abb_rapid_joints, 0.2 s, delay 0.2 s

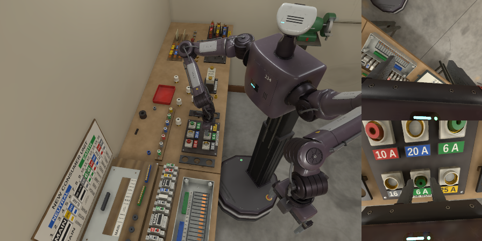R joints 74 44 -116 118 -61 -27 16, 304 -159 67, 0 0 -100, -59 -81 0, 33. L joints -3 139 -3 97 -74 48 104, 404 482 470, 0 0 -100, 0 100 0, 110. Torso joints 924. Base. Camera 771 594 1249, -24 -59 -77, -90 43 -5
T_ROB_R: MoveAbsJ [74.1,44.5,-115.7,118.4,-61.4,-27.1,15.5], vmax, fine, tool0;
T_ROB_R: g_MoveTo 33.5;
T_ROB_L: MoveAbsJ [-3.2,139.0,-3.5,96.7,-74.1,47.6,103.6], vmax, fine, tool0;
T_ROB_L: g_MoveTo 110.0;
Set_torso [923.8];
Set_base [0.0,0.0,0.0];

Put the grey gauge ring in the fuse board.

T_ROB_R: MoveAbsJ [80.0,56.8,-117.2,116.3,-59.5,-20.0,1.2], vmax, fine, tool0;
T_ROB_L: MoveAbsJ [-3.3,139.1,-3.5,96.6,-74.1,47.7,103.6], vmax, fine, tool0;
